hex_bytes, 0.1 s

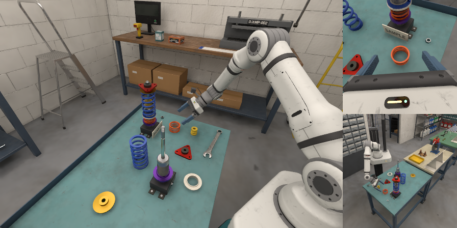R 76 555 744, -75 66 -11, -14 1 99, 110. Camera 652, 2 59 81, 100 -3 0

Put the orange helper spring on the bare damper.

800800800800800800000
